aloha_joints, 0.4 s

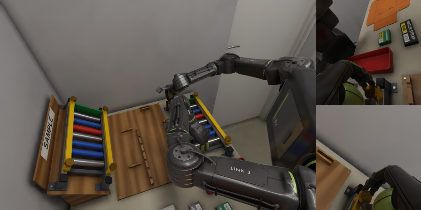R joints 62 45 -71 99 34 -100 101, 530 -295 95, 0 0 -100, 58 -81 1, 18, tips 15 30 124, 23 65 125, 5 62 125, -10 42 56, -22 42 51. L joints 83 0 -101 78 115 -100 -126, 340 -21 93, 0 0 -100, 91 -41 0, 18, tips 16 -30 124, 25 -63 126, 6 -63 125, -10 -43 56, -22 -42 51. Torso joints 463. Base. Camera 329 420 782, 26 -67 -70, -95 -31 -6
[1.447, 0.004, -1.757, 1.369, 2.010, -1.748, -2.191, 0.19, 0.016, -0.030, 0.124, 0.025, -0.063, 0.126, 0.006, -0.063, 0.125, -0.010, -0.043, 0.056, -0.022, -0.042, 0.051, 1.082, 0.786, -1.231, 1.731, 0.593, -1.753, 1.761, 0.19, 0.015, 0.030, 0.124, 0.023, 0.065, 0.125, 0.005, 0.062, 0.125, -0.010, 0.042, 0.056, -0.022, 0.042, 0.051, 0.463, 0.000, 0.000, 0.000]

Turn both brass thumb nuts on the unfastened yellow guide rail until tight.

[1.419, 0.160, -1.705, 1.461, 2.071, -1.527, -1.802, 0.29, 0.017, -0.025, 0.123, 0.025, -0.069, 0.125, 0.006, -0.066, 0.126, -0.010, -0.042, 0.056, -0.022, -0.042, 0.051, 1.070, 0.943, -1.243, 1.829, 0.644, -1.409, 1.364, 0.29, 0.015, 0.025, 0.125, 0.023, 0.069, 0.125, 0.005, 0.067, 0.125, -0.011, 0.042, 0.056, -0.022, 0.042, 0.051, 0.463, 0.000, 0.000, 0.000]
